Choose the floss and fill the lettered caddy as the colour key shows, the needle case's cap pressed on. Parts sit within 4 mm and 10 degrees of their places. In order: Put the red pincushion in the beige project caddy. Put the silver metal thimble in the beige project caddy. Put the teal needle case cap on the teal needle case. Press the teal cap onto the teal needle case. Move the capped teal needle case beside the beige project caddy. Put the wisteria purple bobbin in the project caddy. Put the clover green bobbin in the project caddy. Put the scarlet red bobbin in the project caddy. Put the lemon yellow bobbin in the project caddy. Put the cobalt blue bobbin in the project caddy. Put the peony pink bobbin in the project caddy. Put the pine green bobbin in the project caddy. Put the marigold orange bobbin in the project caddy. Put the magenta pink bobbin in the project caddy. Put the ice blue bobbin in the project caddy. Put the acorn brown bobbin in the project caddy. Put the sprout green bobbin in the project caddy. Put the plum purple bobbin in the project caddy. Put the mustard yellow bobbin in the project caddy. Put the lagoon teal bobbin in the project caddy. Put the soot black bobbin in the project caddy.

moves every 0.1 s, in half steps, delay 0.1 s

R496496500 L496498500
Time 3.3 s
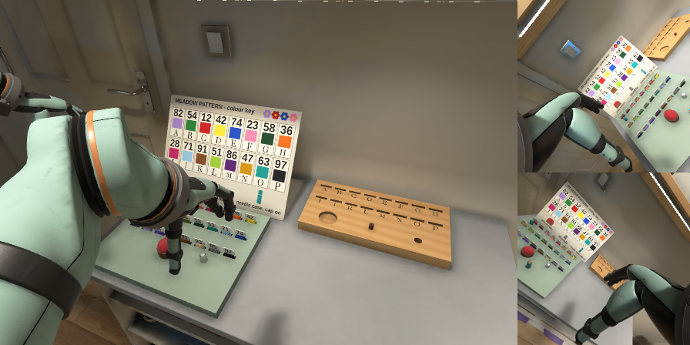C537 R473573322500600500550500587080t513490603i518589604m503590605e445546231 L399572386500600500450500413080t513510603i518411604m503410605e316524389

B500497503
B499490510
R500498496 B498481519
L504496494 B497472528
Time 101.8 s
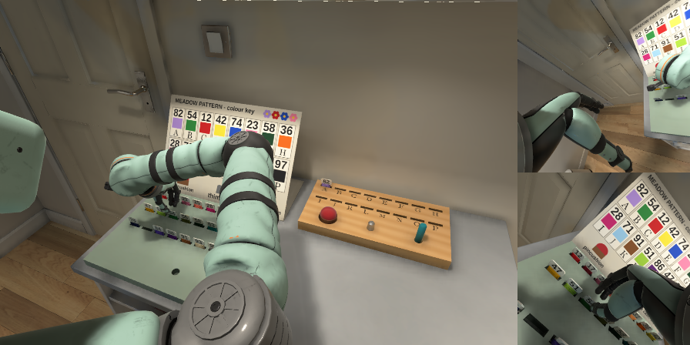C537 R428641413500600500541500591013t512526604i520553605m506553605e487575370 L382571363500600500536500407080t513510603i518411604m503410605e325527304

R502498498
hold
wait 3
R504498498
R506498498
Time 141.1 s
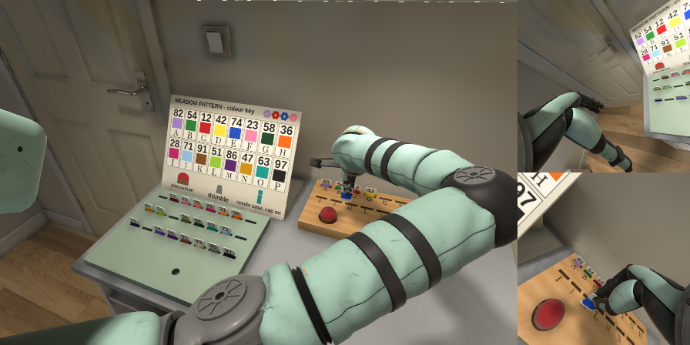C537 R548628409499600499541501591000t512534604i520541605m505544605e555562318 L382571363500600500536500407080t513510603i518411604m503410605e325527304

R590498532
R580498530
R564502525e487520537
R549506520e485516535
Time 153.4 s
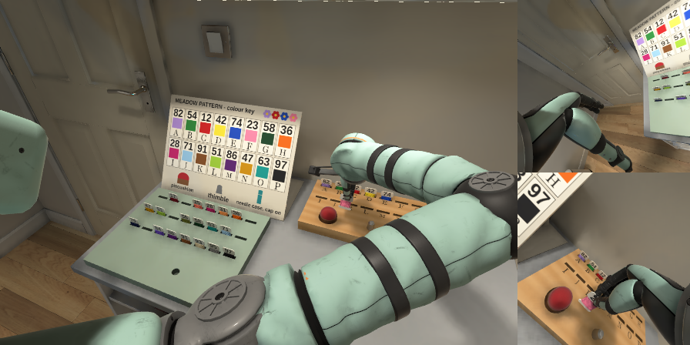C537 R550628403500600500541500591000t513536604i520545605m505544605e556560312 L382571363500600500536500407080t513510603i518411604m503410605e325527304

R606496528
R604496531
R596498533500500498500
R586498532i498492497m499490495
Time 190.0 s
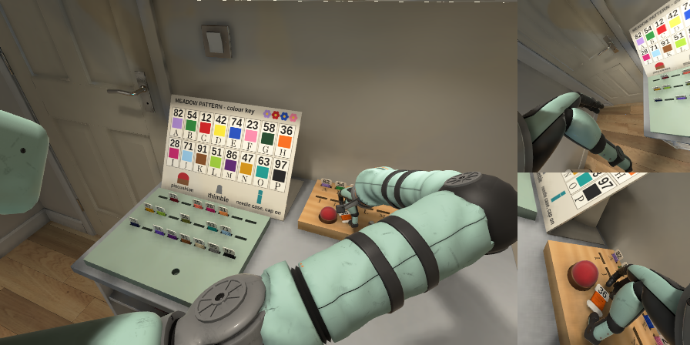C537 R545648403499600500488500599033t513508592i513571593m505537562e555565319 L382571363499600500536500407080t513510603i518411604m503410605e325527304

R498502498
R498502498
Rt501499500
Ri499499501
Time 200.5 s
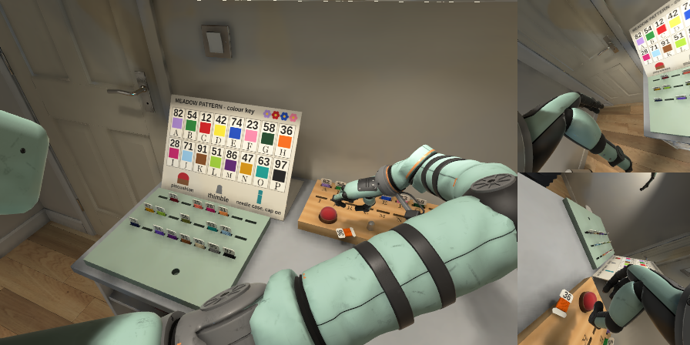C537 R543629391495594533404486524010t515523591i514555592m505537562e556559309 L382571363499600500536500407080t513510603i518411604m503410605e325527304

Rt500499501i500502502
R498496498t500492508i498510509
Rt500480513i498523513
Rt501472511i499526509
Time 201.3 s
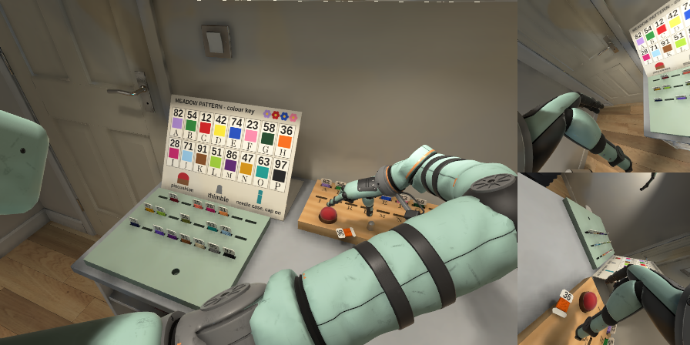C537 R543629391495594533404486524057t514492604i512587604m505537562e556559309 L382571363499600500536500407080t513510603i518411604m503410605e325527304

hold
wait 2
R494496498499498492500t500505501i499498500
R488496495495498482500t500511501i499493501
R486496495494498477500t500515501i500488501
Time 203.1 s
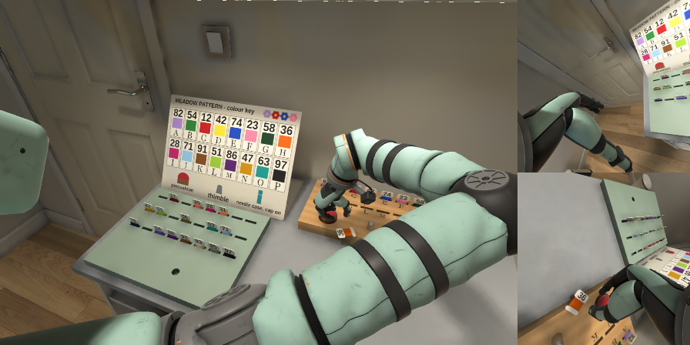C537 R535632388549586516413547515011t513522605i513556605m506537562e555561314 L382571363499600500536500407080t513510603i518411604m503410605e325527304

R490510497492498471500t500501500i500498500m499500500
R490510497492498471500t500504499i500495499m500500499
R490510497492496473500t500498500i500502500m500500501
R492512497492496473500
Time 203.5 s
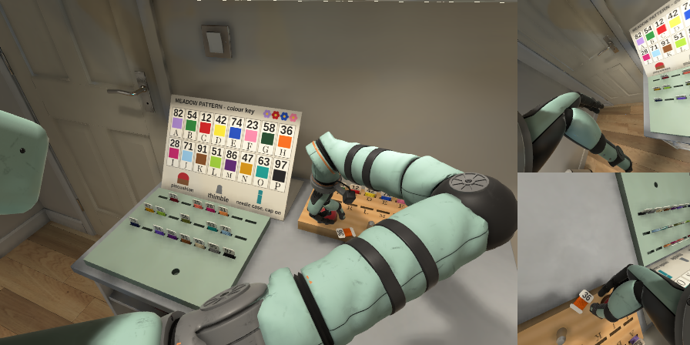C537 R534635388566575512424565510006t513525604i513553605m505536562e555567321 L382571363499600500536500407080t513510603i518411604m503410605e325527304

R494512496492498473500
R494510496492498473500
R494510498492498475500
R494510498494498475500
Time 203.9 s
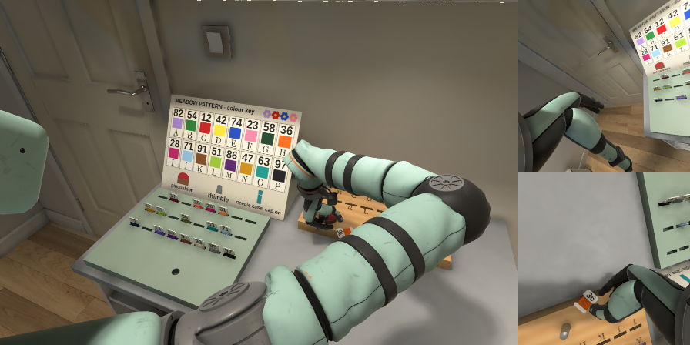C537 R533638388580559508440580503009t513524604i513555605m505537562e552574330 L382571363499600500536500407080t513510603i518411604m503410605e325527304

R496510498494498475500
R496508498494498477500
R496508498493500481500
R498518498497500490500
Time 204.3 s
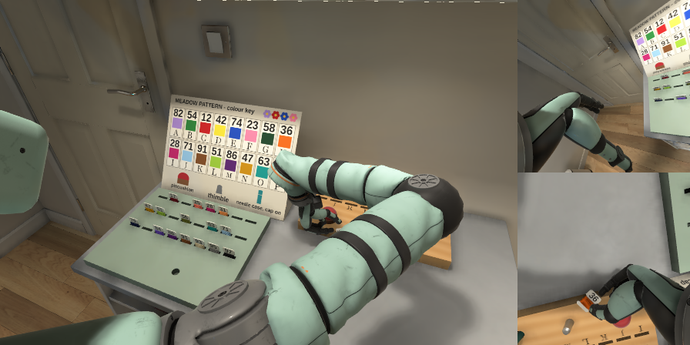C537 R533640388588547507453588499009t513524604i513555605m505537562e549577334 L382571363499600500536500407080t513510603i518411604m503410605e325527304

R498526498
R498524498
R498518496500500500500
R500508498
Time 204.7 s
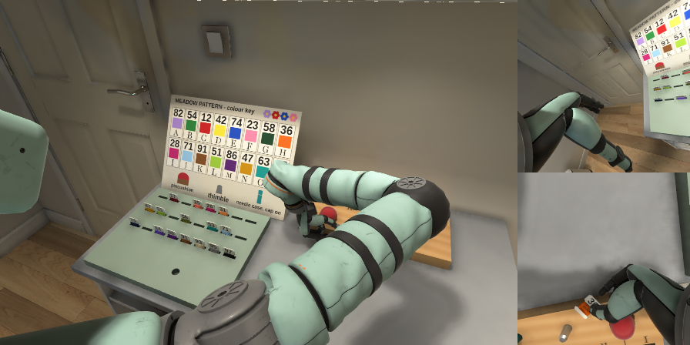C537 R533645388590543506457590497009t513524604i513555605m505537562e548580337 L382571363499600500536500407080t513510603i518411604m503410605e325527304

R500500498
hold
hold
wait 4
R502498498
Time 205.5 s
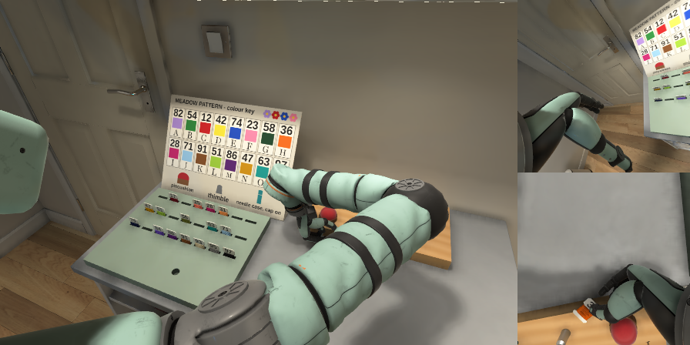C537 R533647388590543506457590497009t513524604i513555605m505537562e548581337 L382571363500600500536500407080t513510603i518411604m503410605e325527304

R508498499
R516498499500500498500
R520500499
R516500499
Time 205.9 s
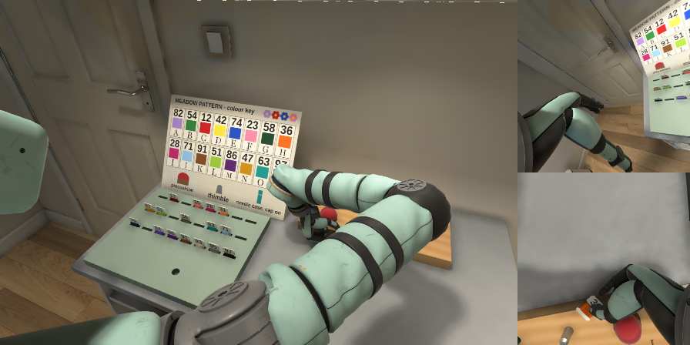C537 R537647388591542506458591497009t513524604i513555605m505537562e549581336 L382571363500600500536500407080t513510603i518411604m503410605e325527304

R508498499
R502498498
R500496498
hold
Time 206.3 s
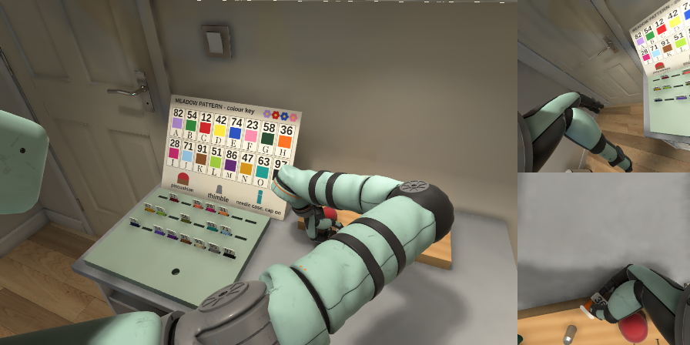C537 R538647388591542506458591497009t513524604i513555605m505537562e549581335 L382571363500600500536500407080t513510603i518411604m503410605e325527304

Rt500502500i500499500
Rt500504500i500497500
hold
Rt500504500i500497500
Rt500503500i500497500
Rt500503500i500497500
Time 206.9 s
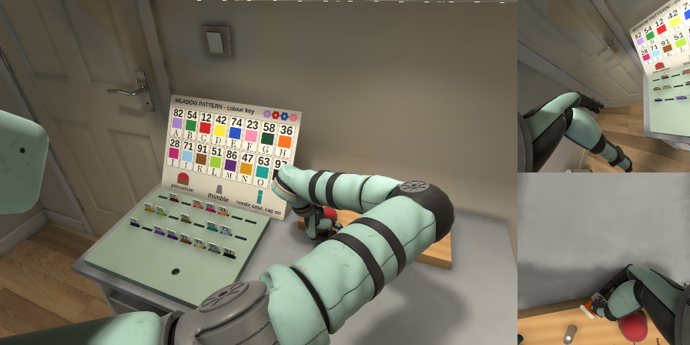C537 R538647388591542506458591497004t513528604i513552605m505537562e549581335 L382571363499600500536500407080t513510603i518411604m503410605e325527304

Rt500503500i501497500
Rt500503500i501496500
Rt499503500
Rt500503500i500496500
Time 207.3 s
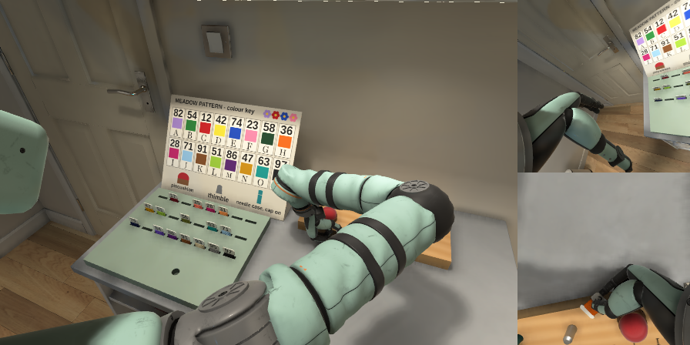C537 R538647388591542506458591497000t513531604i514548605m505537562e549581335 L382571363499600500536500407080t513510603i518411604m503410605e325527304

Rt500503500i500496500
Rt500504500i500496500
Rt500502499i500498499
Rt501508497i502492497m500500498
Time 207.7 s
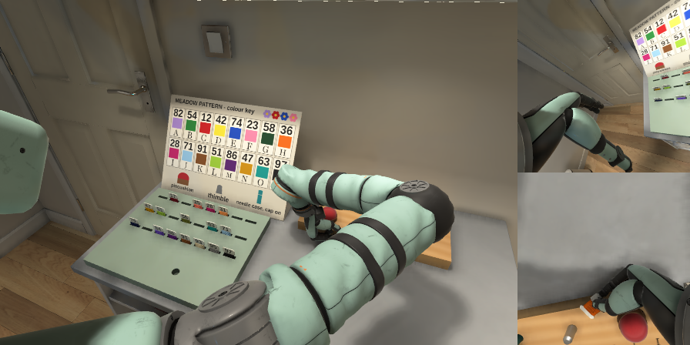C537 R538647388591542506458591497000t513533605i514545606m505537562e549581335 L382571363500600500536500407080t513510603i518411604m503410605e325527304

Rt502514494i503487494m500500497
Rt502515494i503486494
Ri501486493m500500497
Ri498486493
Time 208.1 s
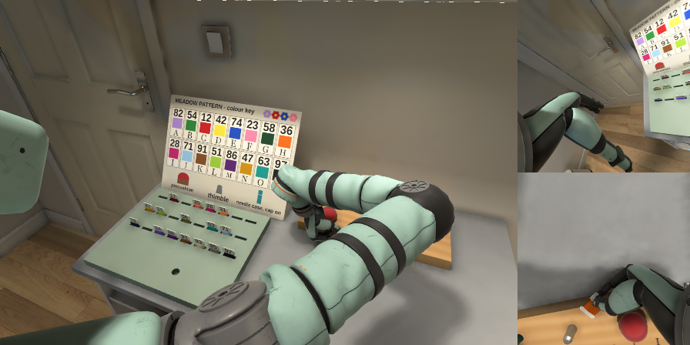C537 R538647388591542506458591497000t514535604i519543605m505537560e549581335 L382571363500600500536500407080t513510603i518411604m503410605e325527304

Rm500500497
Rt502514494
hold
Ri503487494m500500498
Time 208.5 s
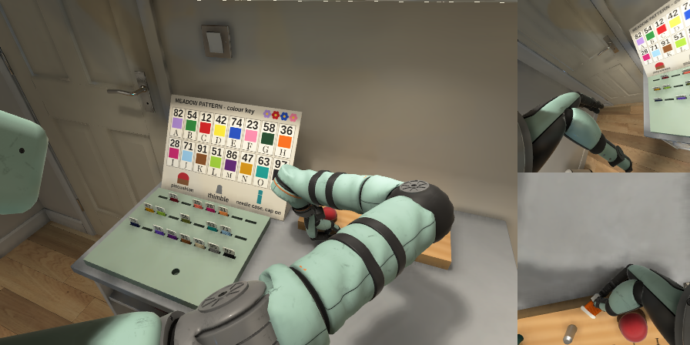C537 R538647388591542506458591497000t512535604i514543605m505537557e549581335 L382571363500600500536500407080t513510603i518411604m503410605e325527304

R498488498
R496478498
R492466497m500500498
R490460495
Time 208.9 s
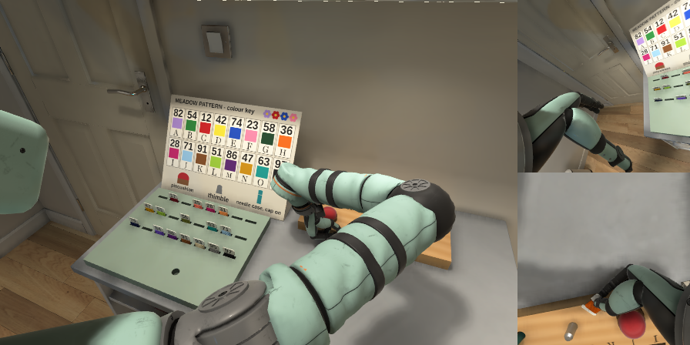C537 R538646388591542506458591497000t512535603i514543605m505537555e549580335 L382571363499600500536500407080t513510603i518411604m503410605e325527304

R492464497
R494474498
R496486498t505514494m500501499
hold
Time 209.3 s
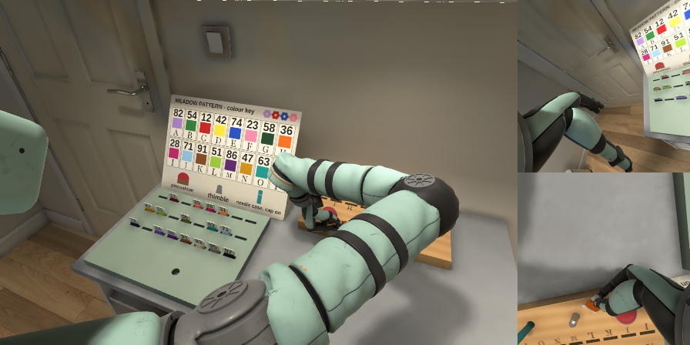C537 R536639388591542506458591497000t512535603i514543605m505537553e549577335 L382571363500600500536500407080t513510603i518411604m503410605e325527304

hold
hold
hold
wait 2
R500490498494494500500
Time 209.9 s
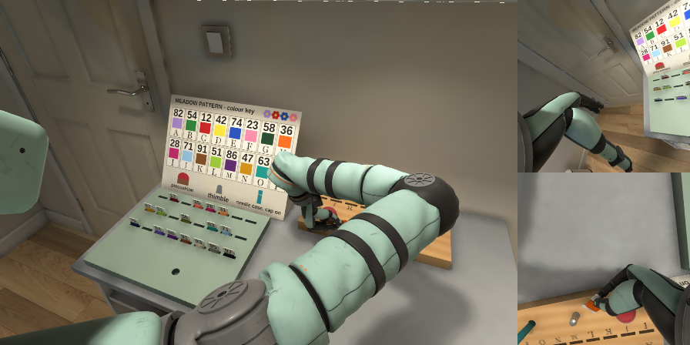C537 R536639388591542506458591497000t512535603i514543605m505538553e549577335 L382571363499600500536500407080t513510603i518411604m503410605e325527304

R500482498488486499500
R502480496486482497500
R504480496486482497500
R508482499486482499500
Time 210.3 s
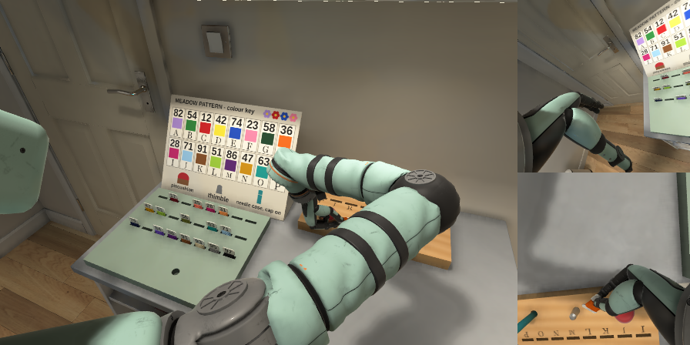C537 R536636388590542512460591485000t512535603i514543605m505538553e549575335 L382571363499600500536500407080t513510603i518411604m503410605e325527304

R510484501486482499500
R512484501486482497500
R512484501486480497500
R514486499486480497500
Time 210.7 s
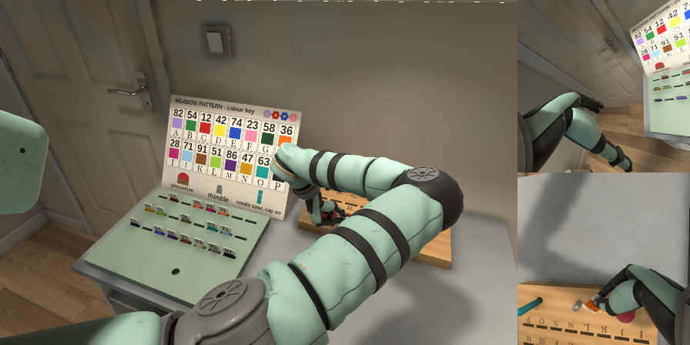C537 R539633389588543520464588470000t512535603i514543605m505538553e549573334 L382571363499600500536500407080t513510603i518411604m503410605e325527304

R516486499486480497500
R516488501484478497500
R516490501484478497500
R518490501486476497500
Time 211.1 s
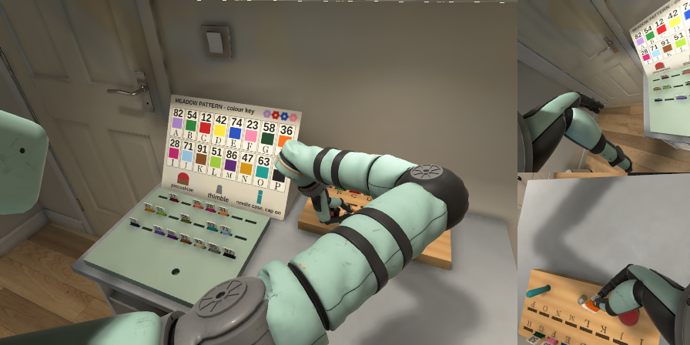C537 R543631390585544529472584454000t512535603i514543605m505538553e550572333 L382571363499600500536500407080t513510603i518411604m503410605e325527304

R518490501488476497500
R518490501486476497500t506514494
R518490501486476497500
R520492501486476495500
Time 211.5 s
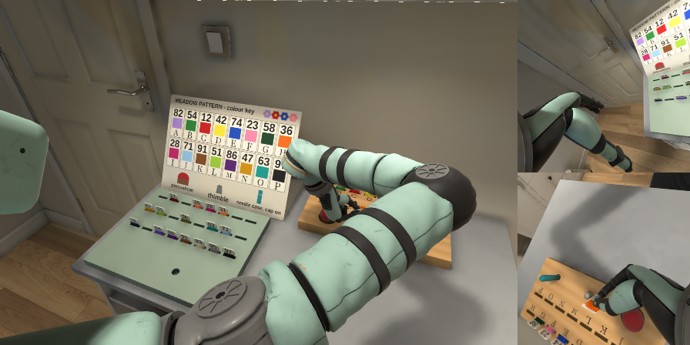C537 R547630391579546540483579441000t512535604i514543605m505538553e550570331 L382571363499600500536500407080t513510603i518411604m503410605e325527304

R520492501488474495500
R520492501488474495500
R520492501486474495500
R520492503486474495500
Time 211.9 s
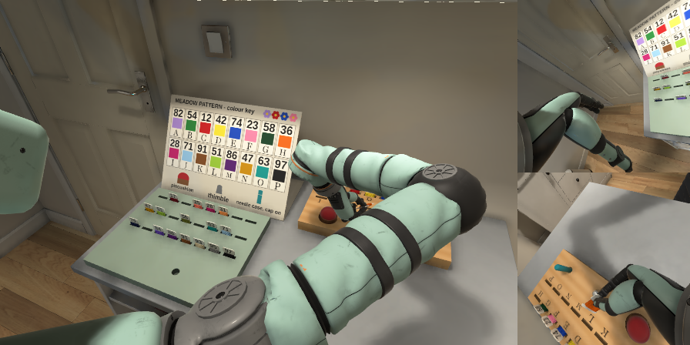C537 R551629392572548550498573432000t513535604i514543605m505538553e551569328 L382571363500600500536500407080t513510603i518411604m503410605e325527304

R520494503488474495500
R522494502488472493500
R522494502488472493500
R522494502488472493500
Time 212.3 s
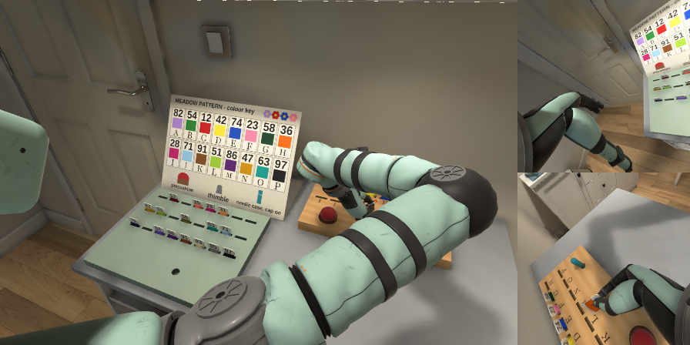C537 R556628394561551560518565426000t513535604i514543605m505538553e553567325 L382571363500600500536500407080t513510603i518411604m503410605e325527304

R522494502488472493500
R522494502488472493500
R522496504489472491500
R522496504489472491500
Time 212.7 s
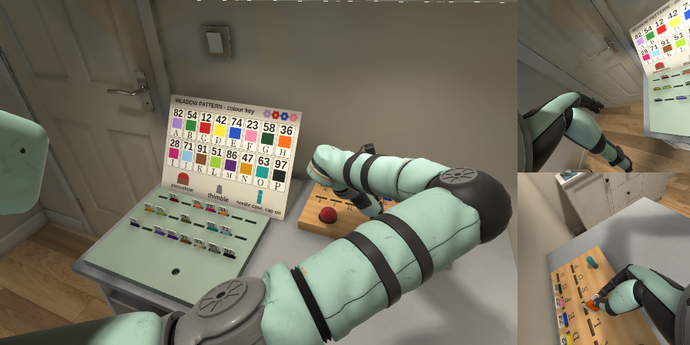C537 R561628395552554567535558426000t513535604i514543605m505538553e554566322 L382571363500600500536500407080t513510603i518411604m503410605e325527304

R522494502489472491500
R524494502489470489500
R524496504489470489500
R522496504489470489500
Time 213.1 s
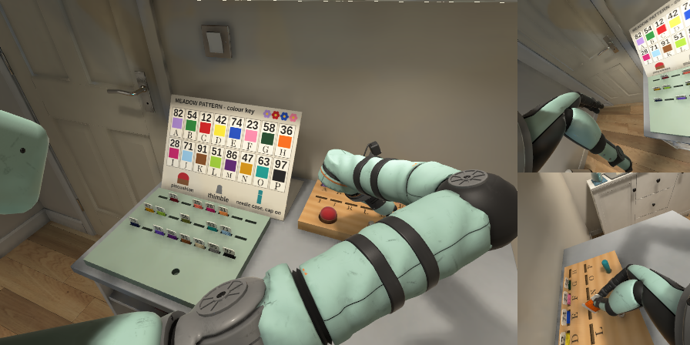C537 R566628396540557572555548431000t513535604i514543605m505538553e555564319 L382571363500600500536500407080t513510603i518411604m503410605e325527304

R522494504489472489500
R522494504489472489500
R524494504489470489500
R524496504489470489500
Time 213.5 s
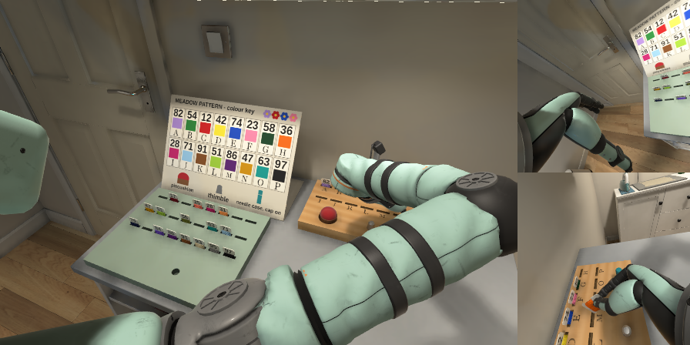C537 R571628398529561574573537442000t513535604i514543605m505538553e555563316 L382571363500600500536500407080t513510603i518411604m503410605e325527304

R522496502489472487500
R522494504489472487500
R522494504489472487500
R522494504489472487500
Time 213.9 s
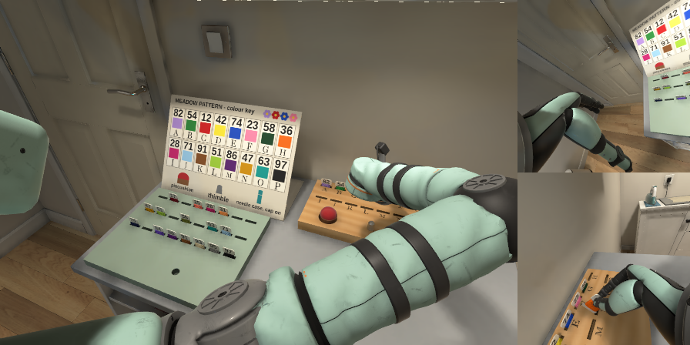C537 R576628399518566573587524457000t513535604i514543605m505538553e556561313 L382571363500600500536500407080t513510603i518411604m503410605e325527304

R522494504489472487500
R522494504489472487500
R522496506489472487500
R522494506489472487500
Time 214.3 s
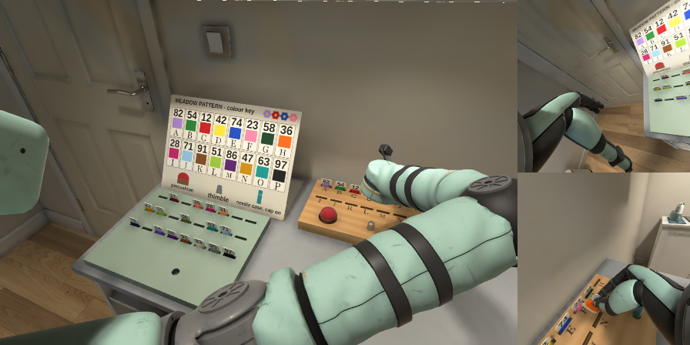C537 R581628400509571570596512475000t513535604i514543605m505538553e556560311 L382571363500600500536500407080t513510603i518411604m503410605e325527304

R520494503487472487500
R520494503487474485500
R520494503489474485500
R520494505489474487500
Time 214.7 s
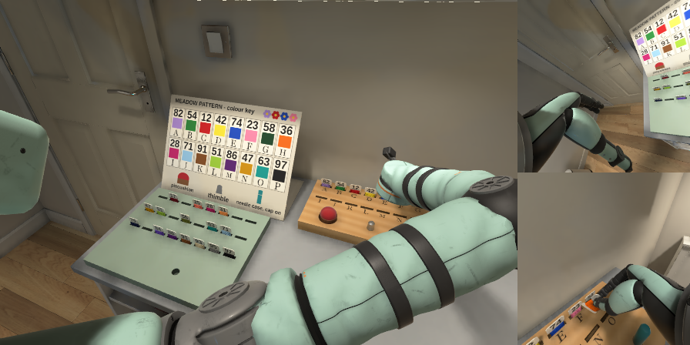C537 R585628402503577563600500495000t513535604i514543605m505538553e556560310 L382571363500600500536500407080t513510603i518411604m503410605e325527304

R522494506487474487500
R520494505487474487500
R520494505489476487500
R518494505489476487500
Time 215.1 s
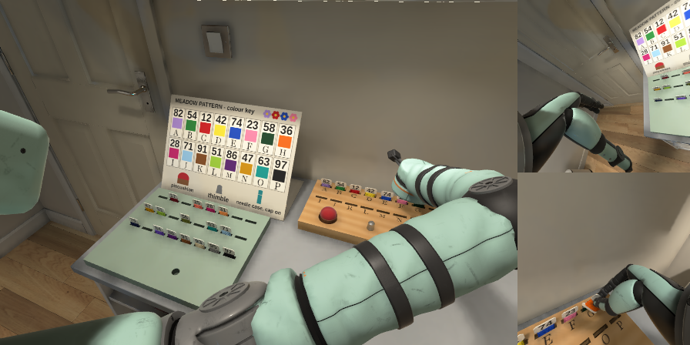C537 R590628403499583555598491515000t513535604i514543605m505538553e556560310 L382571363500600500536500407080t513510603i518411604m503410605e325527304

R518496505487476487500
R518496505487476487500
R518496503487478487500
R518496503489478487500
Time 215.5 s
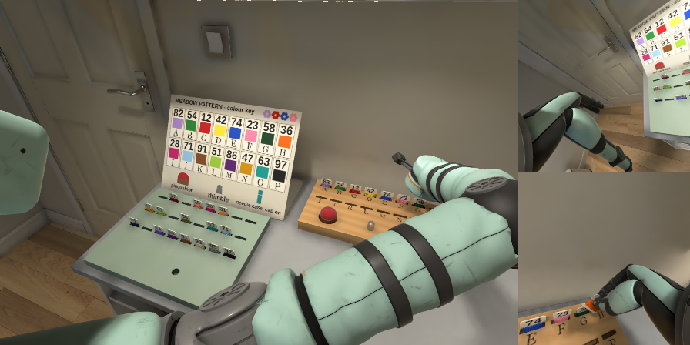C537 R594628404498589546593485534000t513535604i514543605m505538553e556561311 L382571363500600500536500407080t513510603i518411604m503410605e325527304

R518496505489478487500
R518496505487478487500
R516496505487480487500
R514498503489480487500
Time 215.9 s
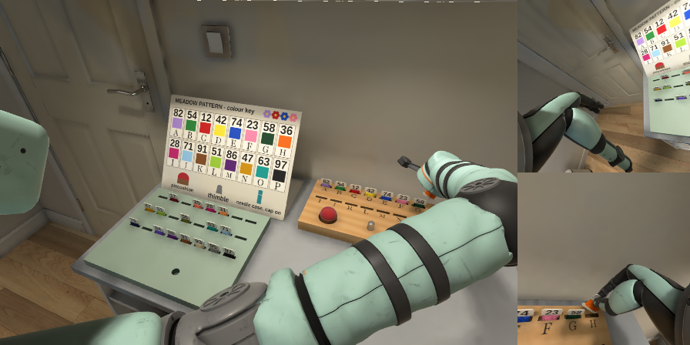C537 R599629406499593537584481551000t513535604i514543605m505538553e556563313 L382571363500600500536500407080t513510603i518411604m503410605e325527304

R516500503489480487500
R516500503487480489500
R514502505487480489500
R512502503489482487500
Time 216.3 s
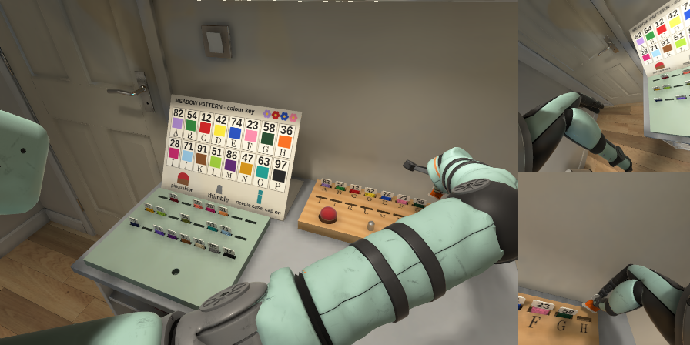C537 R603630407503596527572479566000t513535604i514543605m505538553e556566316 L382571363500600500536500407080t513510603i518411604m503410605e325527304

R510504503489482487500
R508508501487482489500
R504508500489484491500e494510522
R500504500494490494500
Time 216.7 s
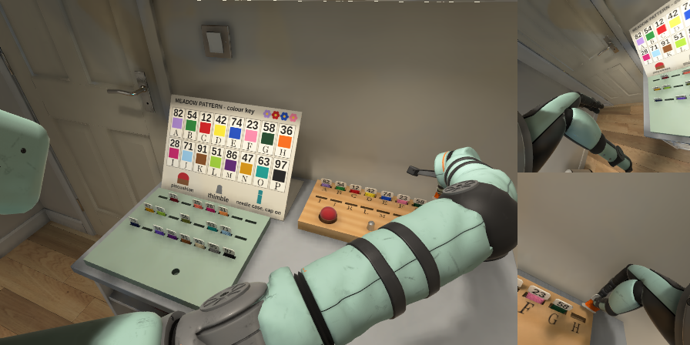C537 R605632407507598519562481576000t513535604i514543605m505538553e556568319 L382571363500600500536500407080t513510603i518411604m503410605e325527304

hold
hold
hold
Rt506515494i502488495
hold
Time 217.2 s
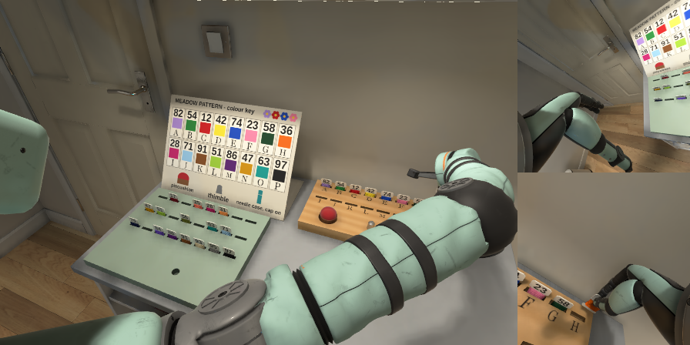C537 R605633408508598518559480578000t513535604i514543605m505538553e555568320 L382571363500600500536500407080t513510603i518411604m503410605e325527304

hold
R496502496496498500500
R496510496494496502500
R496514498494494502500
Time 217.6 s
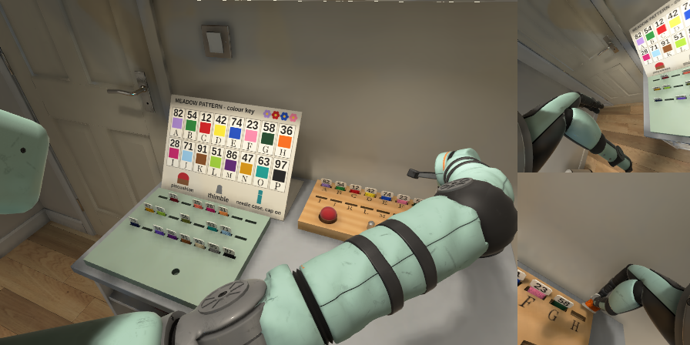C537 R605633407508598517559481579000t513536604i514544605m505538553e555568320 L382571363499600500536500407080t513510603i518411604m503410605e325527304

R496516498494496500500
R498512496496498500500
R498508496
R498506498
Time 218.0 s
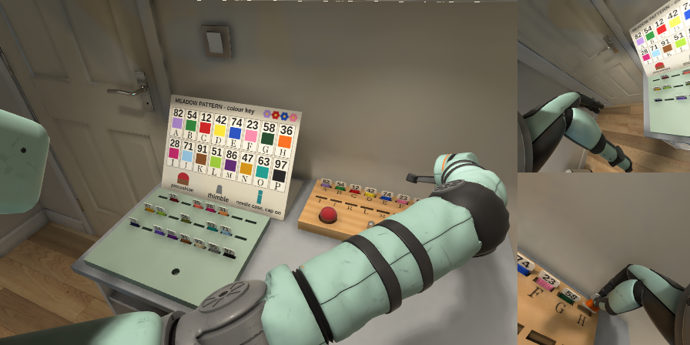C537 R604637407507599513557485581000t513536604i514544605m505538553e555571322 L382571363499600500536500407080t513510603i518411604m503410605e325527304

R498506498
R498508498
R498508498
R498508498t505514494i502486494
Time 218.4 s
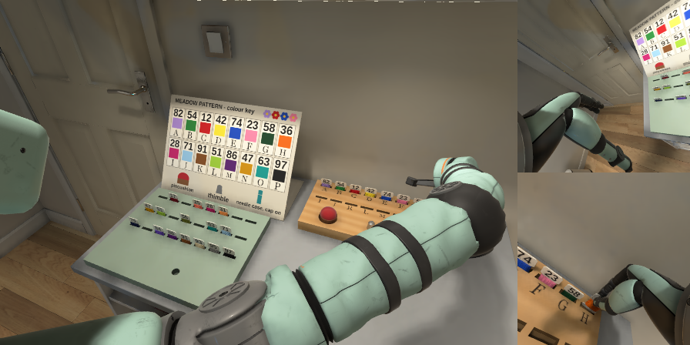C537 R604640407507599513557485581000t513536604i514544605m505538553e555572323 L382571363500600500536500407080t513510603i518411604m503410605e325527304

R498508498
R498506498
R498504496i497484491
hold
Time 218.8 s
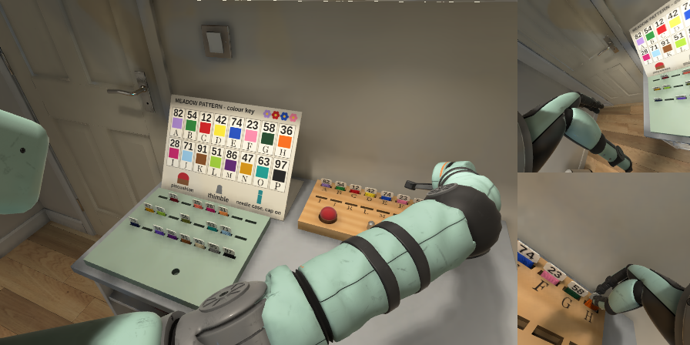C537 R604643407507599513557485581000t516536604i521543605m505538553e555573324 L382571363500600500536500407080t513510603i518411604m503410605e325527304

hold
Rt505514494i500486493
hold
Ri501487494
